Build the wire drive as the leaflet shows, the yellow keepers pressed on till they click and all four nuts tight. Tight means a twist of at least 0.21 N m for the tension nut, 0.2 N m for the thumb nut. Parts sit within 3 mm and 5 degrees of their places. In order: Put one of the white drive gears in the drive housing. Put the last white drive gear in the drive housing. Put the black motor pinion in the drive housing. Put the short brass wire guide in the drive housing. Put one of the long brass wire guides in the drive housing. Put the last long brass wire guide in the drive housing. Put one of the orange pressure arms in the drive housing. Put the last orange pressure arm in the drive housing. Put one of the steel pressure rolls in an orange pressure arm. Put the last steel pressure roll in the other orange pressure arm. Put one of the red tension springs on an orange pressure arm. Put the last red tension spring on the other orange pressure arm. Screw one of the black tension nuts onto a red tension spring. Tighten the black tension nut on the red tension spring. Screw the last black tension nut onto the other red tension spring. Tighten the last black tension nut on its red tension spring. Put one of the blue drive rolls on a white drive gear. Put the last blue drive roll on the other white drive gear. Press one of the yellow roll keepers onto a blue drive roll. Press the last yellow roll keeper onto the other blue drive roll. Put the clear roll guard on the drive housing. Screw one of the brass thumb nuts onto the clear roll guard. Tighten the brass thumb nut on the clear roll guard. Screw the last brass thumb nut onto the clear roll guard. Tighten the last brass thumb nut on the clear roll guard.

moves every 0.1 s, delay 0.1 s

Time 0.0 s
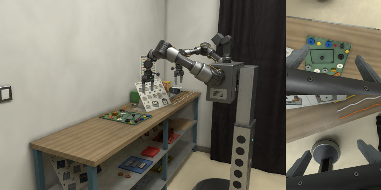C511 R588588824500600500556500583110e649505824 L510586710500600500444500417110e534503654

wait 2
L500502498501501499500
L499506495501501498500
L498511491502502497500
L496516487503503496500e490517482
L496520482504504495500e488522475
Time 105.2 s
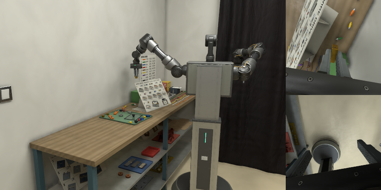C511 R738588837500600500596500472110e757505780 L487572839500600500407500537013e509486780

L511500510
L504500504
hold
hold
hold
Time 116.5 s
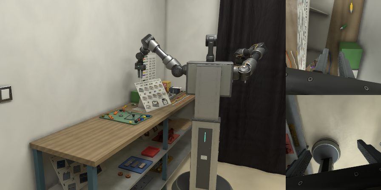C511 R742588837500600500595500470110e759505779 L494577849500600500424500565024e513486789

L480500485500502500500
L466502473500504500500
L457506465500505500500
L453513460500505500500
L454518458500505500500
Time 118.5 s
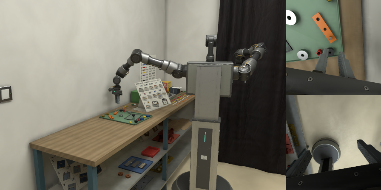C511 R742588837500600500595500470110e759505779 L440632782500600500443500582024e486522760

L498517492
L499507496
hold
hold
hold
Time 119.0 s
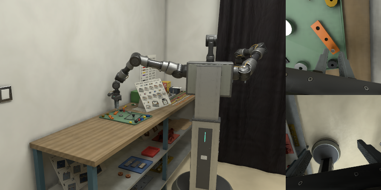C511 R742588837500600500595500470110e759505779 L440639779500600500444500583024e485525760

L500500500
L499501500
hold
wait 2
L501508498500501500500
L501515498
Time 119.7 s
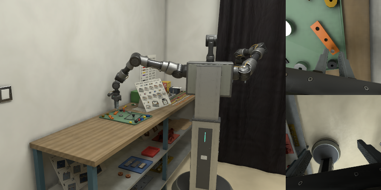C511 R742588837500600500595500470110e759505779 L439639779500600500444500583024e485526760

L501517499
L500512500
L500507500
hold
hold
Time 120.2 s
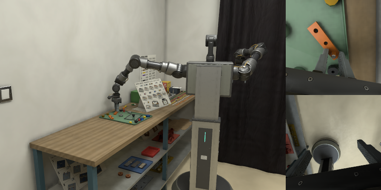C511 R742588837500600500595500470110e759505779 L439645779500600500444500583024e484530761

hold
hold
L500500500500500500476
hold
hold
hold
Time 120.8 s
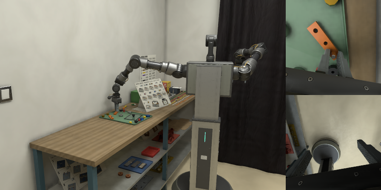C511 R742588837500600500595500470110e759505779 L440645779500600500444500583009e484530761

hold
hold
L500493499
L500481499
L501464503
L505448510
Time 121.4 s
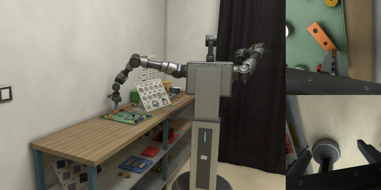C511 R741588837500600500595500470110e759505779 L439639779500600500444500583009e485525760

L508438518
L511436524
L513438527500501499500
L514439528
L514439528
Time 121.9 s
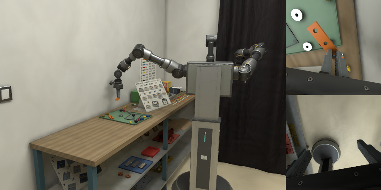C511 R742588837500600500595500470110e759505779 L445608790499600500445500583009e494504761

L515438528
L516438528
L518439528501501500500
L522448533
L529461541500501499500
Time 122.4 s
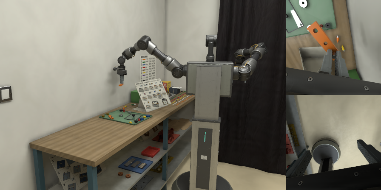C511 R742588837500600500595500470110e759505779 L453578804499600501446499584009e506487766

L537478548500501499500
L542491551500502499500
L547499551
L549501547e511494522
L548501542500501500500e508497518
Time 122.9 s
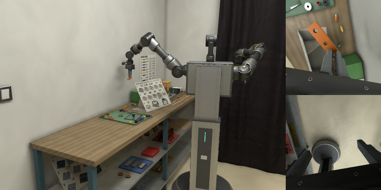C511 R742588837500600500595500470110e759505779 L474573829500600500447500585009e513482777

L544500535e503501514
L536500526501501500500e498504509
L524500517e496505505
L513500509e495506502
hold
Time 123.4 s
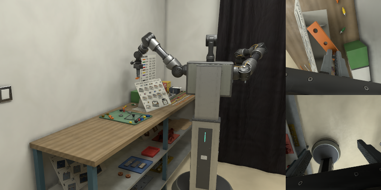C511 R742588837500600500595500470110e759505779 L490573840499600500448499586009e512484781

hold
hold
hold
B502500496
B510500485
B522499469
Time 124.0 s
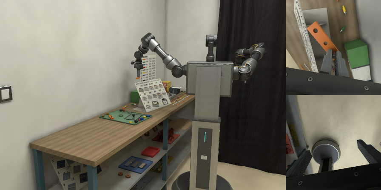C511 R743588836500600500595500469110e761505777 L491573842500600501449499586009e514484785

R504502502 L504500504499501500500 B533499457
L507500507 B541499451
R504503503 B547498442
B551498434
R500499497 L501498498 B550498433
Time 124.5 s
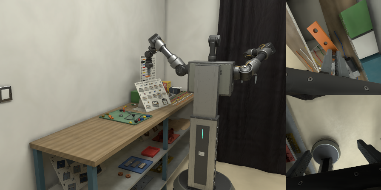C511 R772588830500600500587500450110e779505768 L527574888500600500469500595009e540484830

B546499439
L501498498 B540499444
L499499498 B531500457
B520500470
R496497499 L495499497 B509501487
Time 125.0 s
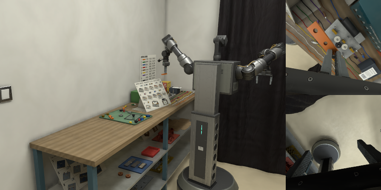C511 R800589820499600500575500434110e792505759 L571573924499600500488500599009e568484862

L493499496
R496497499
hold
hold
hold
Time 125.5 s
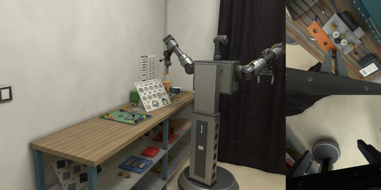C511 R800588819500600500575500433110e793505759 L571573925500600500489500599009e568484862

hold
L499500499
hold
hold
hold
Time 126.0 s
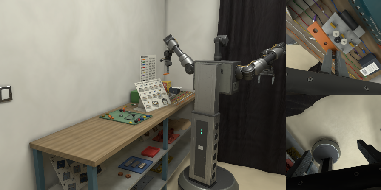C511 R800588818500600500574500433110e793505758 L572573925500600500489500599009e568484862

L498509500500499500500 B500500500
L493520499500498500500
L487536499500496500500
L483547501500494500500
L483555505500493500500
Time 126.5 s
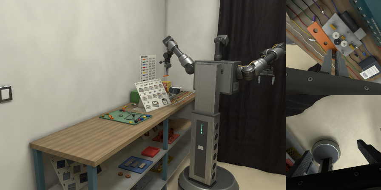C511 R800588818500600500574500433110e793505758 L569583925500600500485500599009e562491865

L485556510500494500500
L490556514500494500500
L494553516500494501500
L498546515501494501500
L499537513501495501500
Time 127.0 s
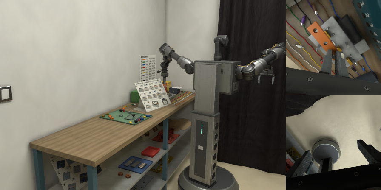C511 R800588819500600500574500433110e793505758 L563610931500600499475501597009e558510877

L500525509501497500500
L501515505500498500500
L501506502
hold
hold
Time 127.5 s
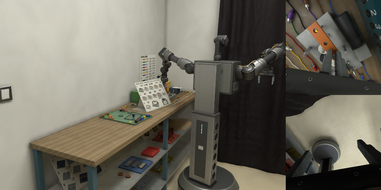C511 R800588819500600500574500433110e793505758 L563620934500600500470500595009e557517881

hold
hold
hold
L501499500
hold
L501499500
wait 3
L499508500
L498516500e500508504
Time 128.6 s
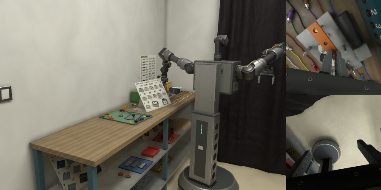C511 R800588818500600500574500433110e793505758 L564621935500600500470500595009e557517881

L499519499
L499514500
L500510500
L500508499
hold
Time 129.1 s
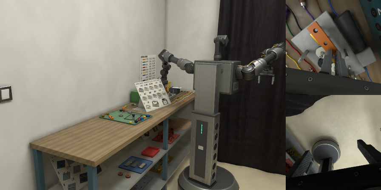C511 R800588819500600500574500433110e793505758 L563628934500600500470500595009e557522883

hold
hold
L500507500
L500515500
L500520500
L500520500
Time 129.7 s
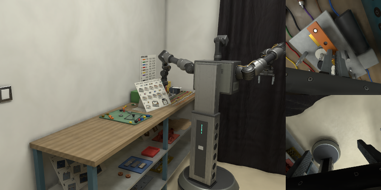C511 R800588818500600500574500433110e793505758 L563632934500600500470500595009e557526884

L500517499
L500512499
L500505500
hold
hold
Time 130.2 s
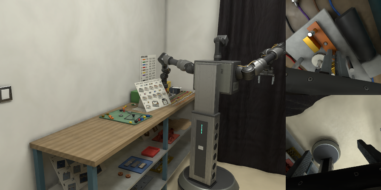C511 R800588818500600500574500433110e793505758 L563638934500600500470500595009e556530885

hold
L500500500500501500510
hold
L500500500500500500500
hold
L500494500
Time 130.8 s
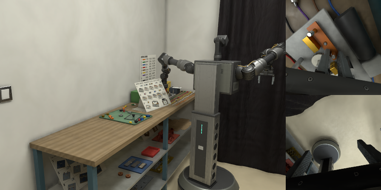C511 R800588819500600500574500433110e793505758 L563638934500600500471500596019e556530885

L500484499
L500468499500501500504
L501453497500503500500
L501442494500509500500
L500438487500518500500
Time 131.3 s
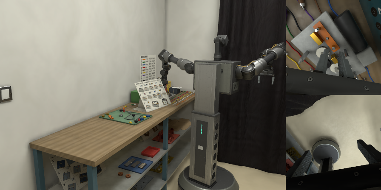C511 R800588819500600500574500433110e793505758 L563621934500600500476500597023e557516880

L501439482500525500500
L505439481500529500500e513447472
L510441484499530500500e519450475
L515442489499530500500e523455478
L517448494499527500500
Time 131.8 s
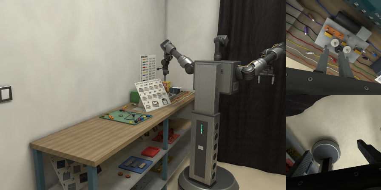C511 R800588818500600500574500433110e793505758 L567592926500600500522500598023e564492868

L516456498500523500500
L512468500500517500500
L508478501500511500500
L504488501499506500500e504496498
hold
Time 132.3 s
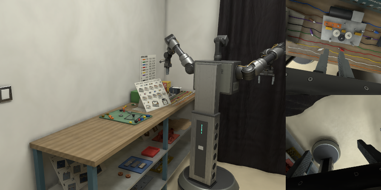C511 R800588818500600500574500433110e793505758 L572577925499600500547500588023e571483863

L500499501500501499500
hold
hold
B499500501
B495500507
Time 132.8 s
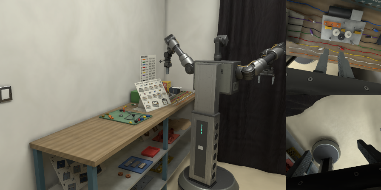C511 R800588819500600500574500433110e792505758 L572576925500600500548500588023e570483863

B487500520
R498499500 L498500498 B477499536
B467498550
L494500496 B459498561
R496497498 B453497568
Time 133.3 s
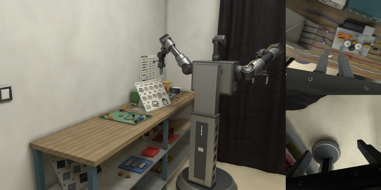C511 R783588828500600500583500444110e783505767 L542577903500600500535500593023e549483840

R499499499 L499499498 B449497575
L500498498 B448496578
B448496576
B450497573
B455497564
